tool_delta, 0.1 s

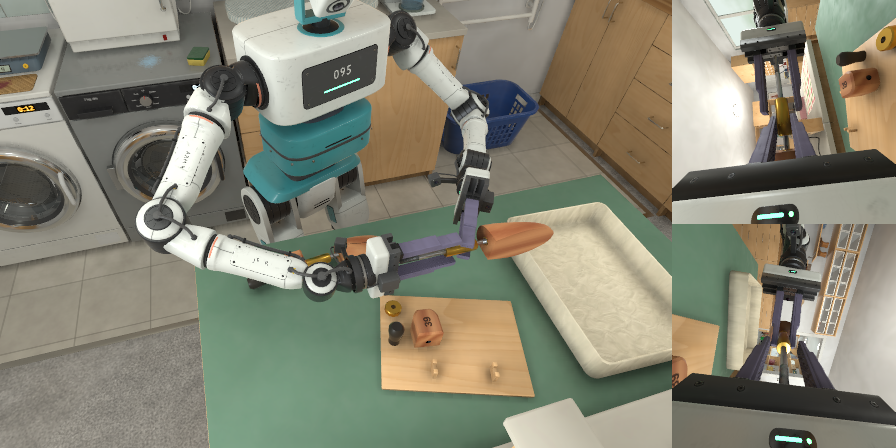R 222 650 531, 96 0 29, -1 -100 0, 50. L 253 651 539, -27 0 -96, 0 100 0, 24. Base. Camera 1687, 0 74 68, 100 0 0

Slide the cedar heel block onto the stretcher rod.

R501499500500500500501 L500498500500500500477 B500500500
